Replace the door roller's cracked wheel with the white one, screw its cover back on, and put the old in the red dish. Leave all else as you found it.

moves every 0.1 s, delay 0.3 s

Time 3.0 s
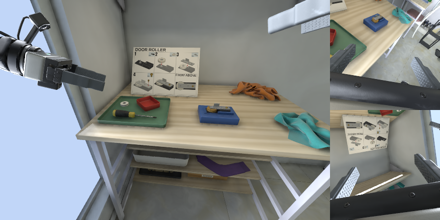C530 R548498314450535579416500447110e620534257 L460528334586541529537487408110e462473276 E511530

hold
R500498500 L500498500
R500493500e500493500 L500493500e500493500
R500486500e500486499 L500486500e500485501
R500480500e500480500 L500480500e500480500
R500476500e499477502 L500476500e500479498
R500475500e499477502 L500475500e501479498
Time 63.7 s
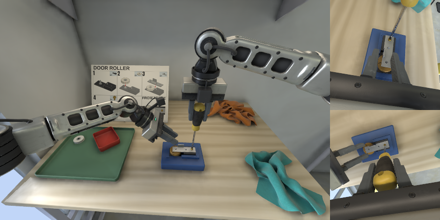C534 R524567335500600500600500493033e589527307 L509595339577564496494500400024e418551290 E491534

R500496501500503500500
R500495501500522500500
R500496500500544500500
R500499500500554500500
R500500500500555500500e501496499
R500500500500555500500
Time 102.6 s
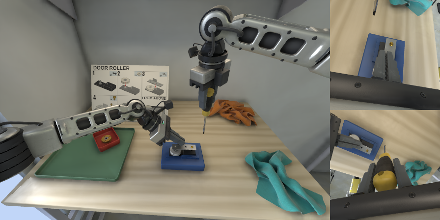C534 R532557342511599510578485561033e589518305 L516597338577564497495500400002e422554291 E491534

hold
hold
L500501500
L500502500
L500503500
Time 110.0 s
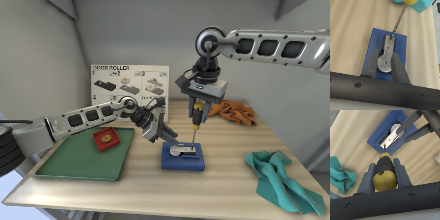C534 R524566335499600500413500549033e589514303 L510595339577564497496500400025e418551289 E491534

R500500500501445500500e500503501
R501500500501445500500
R500499500500445500500
R500500500500445499500
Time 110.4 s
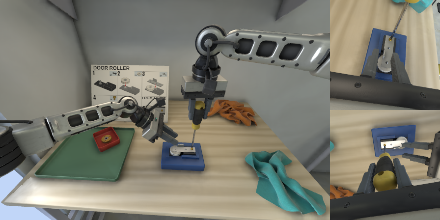C534 R524566335500600499402499480033e589516304 L510595339577564497496500400025e418551289 E491534

R500500501500444500500
R500500501500444500500e499502501
R500500501500445500500
R499499500500445500500
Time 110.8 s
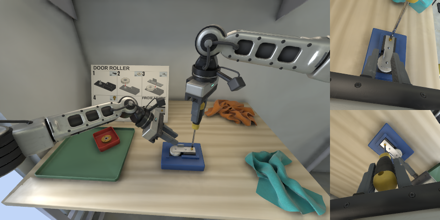C534 R524566335500600500459500409033e589519305 L510595339577564497496500400025e418551289 E491534

R500500500500444500500
R500500500500444499500
R500500500500445499500e499502501
R499500500500445500500
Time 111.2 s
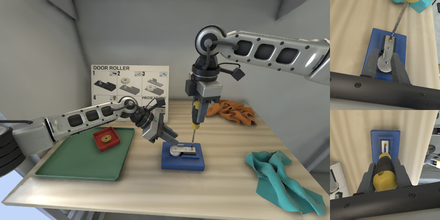C534 R524566336500600500540500408033e589521305 L510595339577564497496500400025e418551289 E491534

R499500500500444500500
R500500500500444500500
R500500500500445499500
R500500500500445499500e498500501
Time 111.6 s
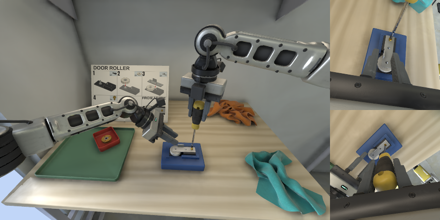C534 R524566336500600500595500468033e589522306 L510595339577564497496500400025e418551289 E491534

R499500499499444500500
R499500499500447500500
R500504500500460500500
R500508500500476500500
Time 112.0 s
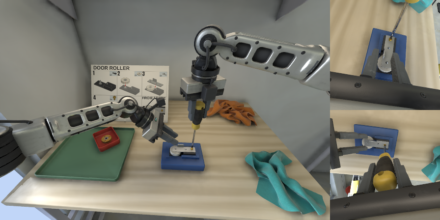C534 R524566335500600500587500549033e589524306 L510595339577564497496500400025e418551289 E491534

R500506500500495500500
R500504500500514500500
R500504500500534500500
R500504500500549500500e501497499
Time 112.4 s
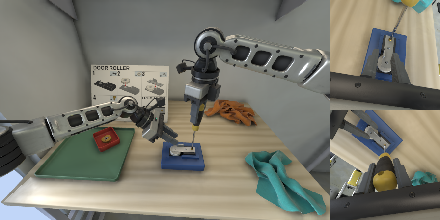C534 R524567336500600501562499578033e589525306 L510595339577564497496500400025e418551290 E491534

R500504501500555501500e501496499
R501504501500556501500e501497499
R500504500500557501500e501498499
R500504500500557501500e501498499
